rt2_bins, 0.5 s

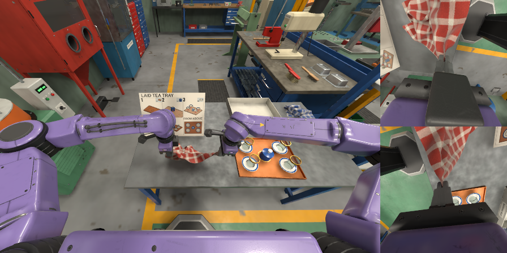R 407 -142 1020, 5 8 -100, 100 -3 5, 2. L 407 93 1019, -3 -1 -100, -100 0 3, 3. Base. Head 0 50. Camera 128 1 1542, 64 0 -77, 0 -100 0

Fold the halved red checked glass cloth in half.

0 104 140 199 117 156 131 255 103 149 199 128 144 129 248 128 128 128 128 128
